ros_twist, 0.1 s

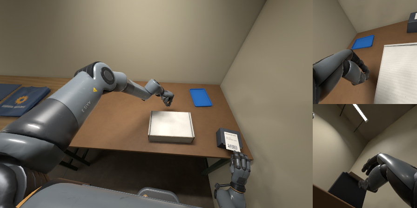R 394 -395 74, 99 -11 -5, 5 -1 100, 28, tips 17 24 123, 26 69 124, 6 68 124, -15 69 121. L 671 5 128, -11 -10 -99, -73 69 1, 0, tips 14 -38 122, 24 -47 124, 6 -44 69, -13 -41 62. Base. Head 9 49. Camera 128 11 745, 65 10 -75, 15 -99 0

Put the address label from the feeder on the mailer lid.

right_twist: {linear: {x: 0.029, y: 0.004, z: -0.001}, angular: {x: 0.00, y: 0.00, z: 0.00}}
right_gripper: {position: 0.028}
right_thumb: {thumb_x: 0.000, thumb_y: 0.000, thumb_z: 0.000}
right_index: {index_x: 0.000, index_y: 0.000, index_z: 0.000}
right_middle: {middle_x: 0.000, middle_y: 0.000, middle_z: 0.000}
right_ring: {ring_x: 0.000, ring_y: 0.000, ring_z: 0.000}
left_twist: {linear: {x: 0.000, y: 0.000, z: 0.000}, angular: {x: 0.00, y: 0.00, z: 0.00}}
left_gripper: {position: 0.000}
left_thumb: {thumb_x: 0.000, thumb_y: 0.000, thumb_z: 0.000}
left_index: {index_x: 0.000, index_y: 0.000, index_z: 0.000}
left_middle: {middle_x: 0.000, middle_y: 0.000, middle_z: 0.000}
left_ring: {ring_x: 0.000, ring_y: 0.000, ring_z: 0.000}
cmd_vel: {linear: {x: 0.000, y: 0.000}, angular: {z: 0.00}}
head: {pan: 0.00, tilt: 0.00}
